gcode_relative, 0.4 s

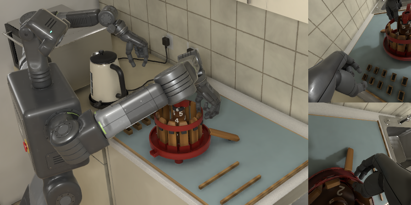R 529 -21 158, -26 15 -95, 82 -49 -30, 13, tips 16 32 124, 24 60 125, 6 59 125, -10 41 61, -22 40 55. L 421 316 236, -7 -16 -98, -91 41 0, 12, tips 15 -28 124, 15 -66 126, 6 -43 74, -10 -40 66, -22 -39 60. Base. Camera -188 -1380 1186, 31 79 -53, 91 -40 -7

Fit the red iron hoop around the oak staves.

T1 G91 G1 X0.1 Y0.4 Z25.7 A0.0 B0.0 C0.0 S15.0
T1 M100 (thumb) -0.6 -0.9 -0.1
T1 M100 (ring) 0.1 0.0 1.4
T1 M100 (little) 0.7 -1.1 1.6
T2 G91 G1 X0.0 Y0.0 Z0.0 A0.0 B0.0 C0.0 S12.0
